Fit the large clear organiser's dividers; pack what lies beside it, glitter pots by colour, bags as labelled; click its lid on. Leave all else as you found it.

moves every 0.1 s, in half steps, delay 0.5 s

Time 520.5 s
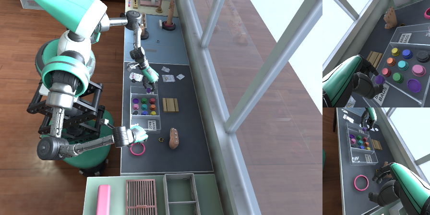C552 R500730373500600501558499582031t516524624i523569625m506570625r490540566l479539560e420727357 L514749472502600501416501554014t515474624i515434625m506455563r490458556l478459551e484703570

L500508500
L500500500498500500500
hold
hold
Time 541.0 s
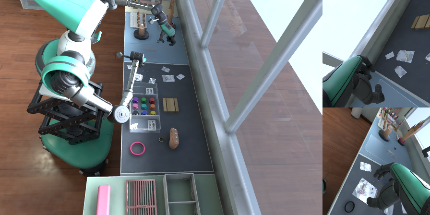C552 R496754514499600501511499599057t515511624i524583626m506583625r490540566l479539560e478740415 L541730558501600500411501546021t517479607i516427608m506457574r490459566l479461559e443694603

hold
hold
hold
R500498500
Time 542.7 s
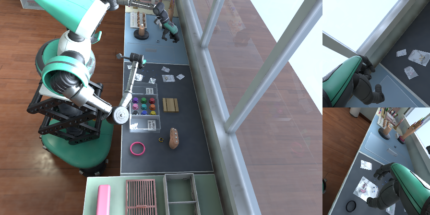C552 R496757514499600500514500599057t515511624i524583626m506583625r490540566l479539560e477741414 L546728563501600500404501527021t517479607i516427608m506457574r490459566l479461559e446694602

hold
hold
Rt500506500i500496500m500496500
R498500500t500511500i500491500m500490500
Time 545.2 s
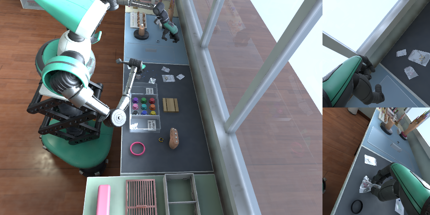C552 R496766514499600500516500599001t515538624i524555625m506555625r490540561l478540555e474745412 L546728563501600500404501527021t517479607i516427608m506457574r490459566l479461559e446694602

R500494500
R500484500r500500501
R500470500
R500456500l500500501
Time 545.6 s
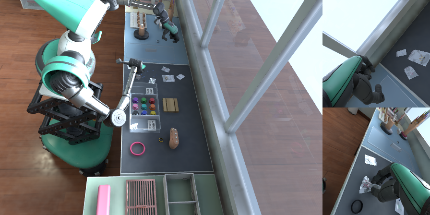C552 R496766514499600500516500599002t515538624i524554625m506554625r490541563l479539557e474745412 L546728563501600500404501527021t517479607i516427608m506457574r490459566l479461559e446694602

R500448500
R500452500
R498466500
R500482500
hold
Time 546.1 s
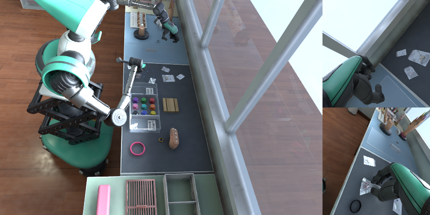C552 R496763513499600500516500599002t515538624i524554625m506554625r490541564l479539558e475744413 L546728563501600500404501527021t517479607i516427608m506457574r490459566l479461559e446694602

R500500500
hold
hold
Rr500500501
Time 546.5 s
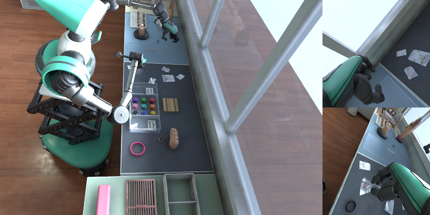C552 R496753514499600500516500599002t515538624i524554625m506554625r490541564l478539559e478740415 L546728563501600500404501527021t517479607i516427608m506457574r490459566l479461559e446694602

hold
R503492490500506500500
R506484473500512500500
R513482449500522500500
R521486424500532500500
R524490411500538500500
R523492407500538500500
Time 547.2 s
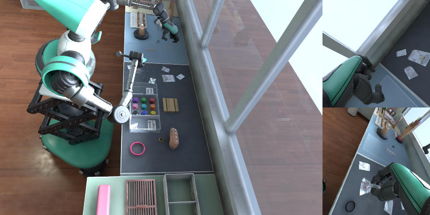C552 R496753514499600500516500599002t515538624i524554625m506554625r490541565l478539559e478740415 L546728563501600500404501527021t517479607i516427608m506457574r490459566l479461559e446694602

R523496405498538500500t501500500
R525496405498538500500
R525498407498538502500
R525500407498538502500
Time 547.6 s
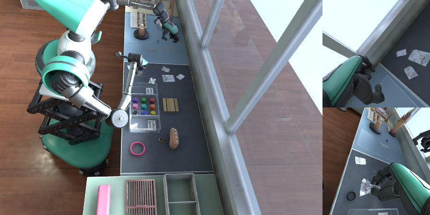C552 R499750501500600501535500594002t515538624i524554625m506554625r490541565l478539559e475741403 L546728563501600500404501527021t517479607i516427608m506457574r490459566l479461559e446694602

R525500407498538500500
R523500407498538500500
R523500407500538500500
R525502407500540500500
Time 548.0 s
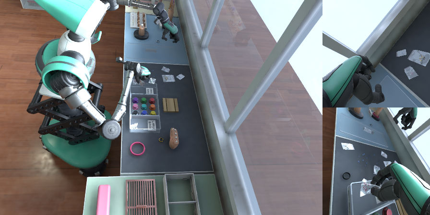C552 R503749483500600500557500582002t515537624i524554625m506554625r490541565l478539559e469740391 L546728563501600500404501527021t517479607i516427608m506457574r490459566l479461559e446694602

R525504405498540500500
R523504405498538500500e455466450
R523504407498538500500e455464454
R525506407498538500500
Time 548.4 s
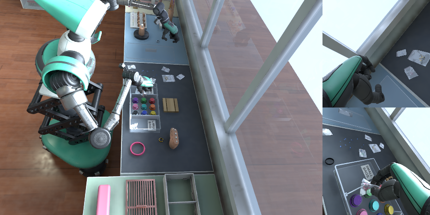C552 R509749463499600500578501563002t515537624i524554625m506554625r490541565l478539559e460738378 L546728563501600500404501527021t517479607i516427608m506457574r490459566l479461559e446694602

R524510411498536500500
R520518418498534500500
R515532442500526500500
R508548473500512500500
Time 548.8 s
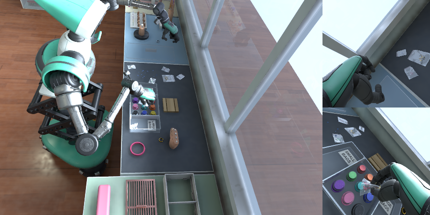C552 R514749443499600500593500538002t515537624i524554625m506554625r490541565l478539559e449733366 L546728563501600500404501527021t517479607i516427608m506457574r490459566l479461559e446694602

R501554494
R498550500
R498532502
R498512502
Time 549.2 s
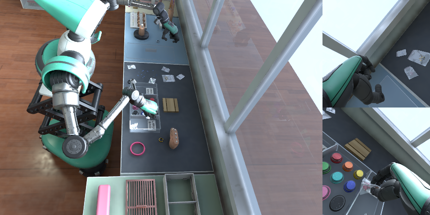C552 R519752422499600500600501509002t515537624i524554625m506554625r490541565l478539559e439725358 L546728563501600500404501527021t517479607i516427608m506457574r490459566l479461559e446694602

hold
R500500500
hold
hold
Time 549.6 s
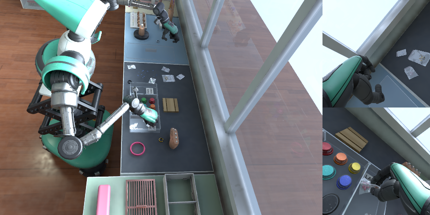C552 R519763420499600500600501506002t515537624i524554625m506554625r490541565l478539559e436727358 L546728563501600500404501527021t517479607i516427608m506457574r490459566l479461559e446694602

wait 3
R500498500t500497501i500503501m500503501
R500496500t500488501i501514502m500514502
Rt500478501i500522501m500524501l501500501
Rt500478499i500523499m500519499
Rm500515499
Ri500508499m500507499
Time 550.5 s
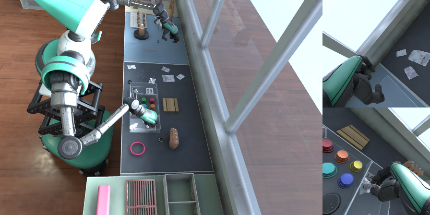C552 R519764421499600500600501506002t515537624i524554625m506554625r490541565l478539559e436727358 L546728563501600500404501527021t517479607i516427608m506457574r490459566l479461559e446694602

Rr500499501
Rt500499500
hold
hold
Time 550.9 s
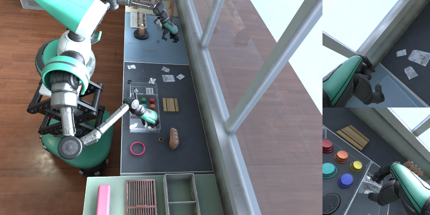C552 R519763421499600500600501506045t515517625i524576626m507576626r490541565l479539560e436727358 L546728563501600500404501527021t517479607i516427608m506457574r490459566l479461559e446694602

hold
hold
hold
hold
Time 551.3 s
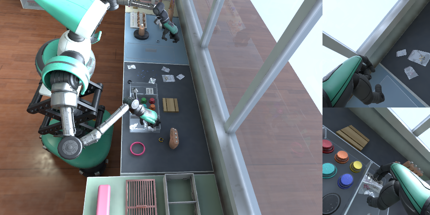C552 R519763421499600500600501506054t515512624i524581625m507581625r490540566l479539560e436727358 L546728563501600500404501527021t517479607i516427608m506457574r490459566l479461559e446694602

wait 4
Lt500500501i500500502m500500501
Lt501504507i500494509m499499510
Lt502515515i501481516m499488532
Lt500526516i504472514m499466546
Lt499527510i505475507m501446540
Lt499519503i506487501m501452521
Lt498508499i504495499m501467504
Lt498504499m501485500
hold
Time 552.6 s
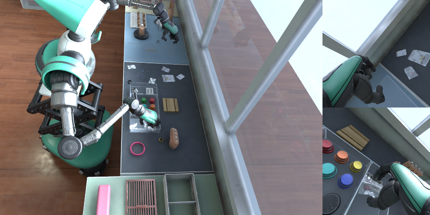C552 R519763421499600500600501506054t515512624i524581625m507581625r490540566l479539560e436727358 L546728563501600500404501527038t518487618i516414621m505453595r490459566l479461559e446694602

Lm500497500
R498492500 L503504494500498500500t500491501i501504500m500506499
R498474500 L514512483t500488501i501509500m500511499
R507454493500498500500 L529522467500496500500t500488501i500510500m500512500
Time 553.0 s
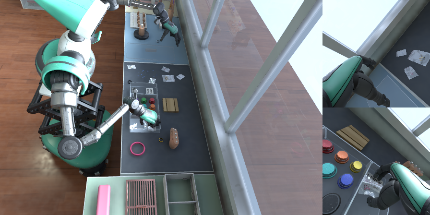C552 R519763421499600500600501506054t515512624i524581625m507581625r490540566l479539560e436727358 L546728563501600500404501527096t517510624i523395625m506401626r490459566l479461559e446694602

R522440478500494500500 L543530450500494500500t500488500m500513500
R536434458500492500500 L552538439502492500500t500487500i500507499m500513500e561500470
R547430443500490500500 L558542432502490498500t500487500i500510500m500512500
R554430437500488500500 L558540430500490498500t500487500i500511500m500512500
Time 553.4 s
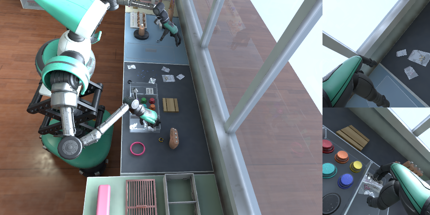C552 R519763421499600500600501506054t515512624i524581625m507581625r490540566l479539560e436727358 L546728562501600500403501526096t515511623i523398626m506395625r490459566l479461559e446694602

R560432432502486500500 L556542430500492498500t500489500i500511500m500512500
R562436432502488500500 L556544434500492498500t500491500i500511500m500510500
R562440430500488500500 L554548439500490498500t500498500i500505500m500505500
R554450437498490500500 L543546450500492498500t500498500i500506500m500503500
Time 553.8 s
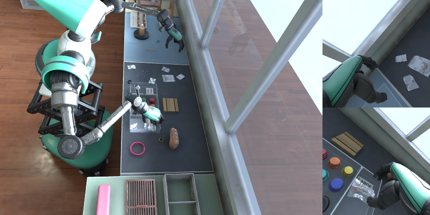C552 R525749415499600500599501511054t515512624i524581625m507581625r490540566l479539560e439721357 L556736551501600501402500521065t515492624i523411626m506414625r490459566l479461559e460695595

R542462452498492498500 L527540467500494498500i500502500m500501500
R525476471 L511528485t500493499i500504499m500504499r500500498l500500499e515504485
R511490487500498500500 L502514496t500500499i500501500m500500501r500501500l500501500
Lt500499500m500499500
